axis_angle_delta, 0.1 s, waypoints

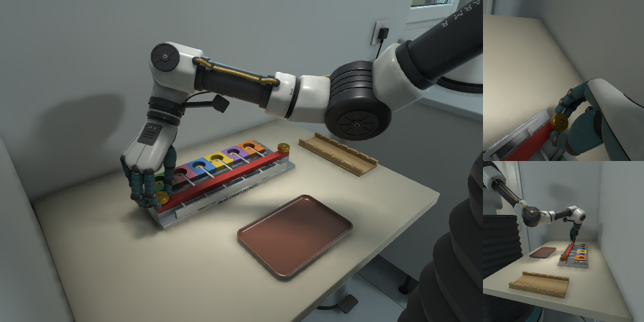R 504 -342 59, 0 0 -100, 43 90 0, 27, tips 15 23 124, 24 65 126, 7 66 125, -10 40 66, -21 39 59. Base. Camera 373 118 425, -4 -85 -53, -100 3 2

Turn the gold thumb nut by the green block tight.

position: 0.0 0.0 0.0; rotation: -0.04 0.02 -1.00 12.0; gripper: 2.3; thumb: 0.0 0.1 0.0; index: 0.0 -0.3 0.0; middle: 0.0 -0.5 0.0; ring: 0.0 0.1 -0.1; little: -0.1 0.0 0.0
base: 0.0 0.0 0.0
